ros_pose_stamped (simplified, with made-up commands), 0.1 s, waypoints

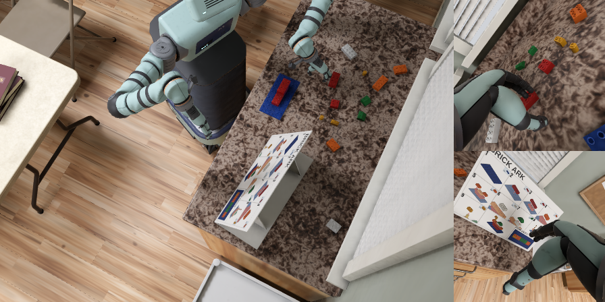R 476 -314 292, 0 0 -100, 100 0 0, 81, tips 13 -10 103, 18 89 104, 3 90 105. L 526 218 72, -1 0 -100, -89 -45 1, 46, tips 13 -10 104, 18 -69 105, 3 -68 105. Base. Camera 1076 -580 1870, -28 17 -95, 62 78 -5
right_pose: {position: {x: 0.4762, y: -0.3139, z: 0.2920}, orientation: {x: -0.707, y: -0.707, z: 0.000, w: 0.001}}
right_gripper: {position: 0.0806}
right_thumb: {thumb_x: 0.0126, thumb_y: -0.0103, thumb_z: 0.1033}
right_index: {index_x: 0.0178, index_y: 0.0890, index_z: 0.1043}
right_middle: {middle_x: 0.0034, middle_y: 0.0896, middle_z: 0.1053}
left_pose: {position: {x: 0.5263, y: 0.2184, z: 0.0719}, orientation: {x: 0.852, y: -0.524, z: -0.004, w: 0.003}}
left_gripper: {position: 0.0462}
left_thumb: {thumb_x: 0.0128, thumb_y: -0.0097, thumb_z: 0.1043}
left_index: {index_x: 0.0182, index_y: -0.0687, index_z: 0.1052}
left_middle: {middle_x: 0.0032, middle_y: -0.0684, middle_z: 0.1055}
base: {forward: 0.0000, left: 0.0000, turn_left: 0.000}

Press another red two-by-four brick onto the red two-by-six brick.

right_pose: {position: {x: 0.4761, y: -0.3138, z: 0.2919}, orientation: {x: -0.707, y: -0.707, z: 0.000, w: 0.001}}
left_pose: {position: {x: 0.5608, y: 0.2933, z: 0.0503}, orientation: {x: 0.862, y: -0.506, z: -0.002, w: -0.001}}
left_gripper: {position: 0.0471}
left_thumb: {thumb_x: 0.0131, thumb_y: -0.0098, thumb_z: 0.1043}
left_index: {index_x: 0.0182, index_y: -0.0679, index_z: 0.1051}
left_middle: {middle_x: 0.0033, middle_y: -0.0685, middle_z: 0.1055}
base: {forward: -0.0004, left: 0.0003, turn_left: 0.001}
